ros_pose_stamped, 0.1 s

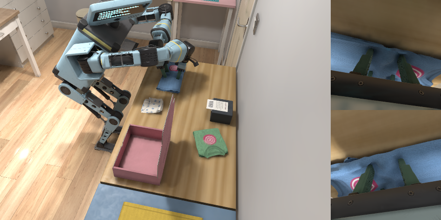R 558 18 798, -17 2 -99, -3 -100 -1, 52. L 472 16 798, 33 -1 -94, 4 100 1, 52. Base. Camera 670 -1309 1813, -10 69 -71, 98 18 4
right_pose: {position: {x: 0.5577, y: 0.0178, z: 0.7984}, orientation: {x: -0.996, y: 0.016, z: 0.085, w: 0.008}}
right_gripper: {position: 0.0522}
left_pose: {position: {x: 0.4721, y: 0.0159, z: 0.7982}, orientation: {x: 0.022, y: 0.986, z: -0.001, w: 0.168}}
left_gripper: {position: 0.0523}
base: {forward: 0.0000, left: 0.0000, turn_left: 0.000}

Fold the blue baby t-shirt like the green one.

right_pose: {position: {x: 0.5577, y: 0.0167, z: 0.7943}, orientation: {x: -0.996, y: 0.016, z: 0.083, w: 0.009}}
right_gripper: {position: 0.0493}
left_pose: {position: {x: 0.4729, y: 0.0169, z: 0.7942}, orientation: {x: 0.022, y: 0.986, z: -0.002, w: 0.163}}
left_gripper: {position: 0.0493}
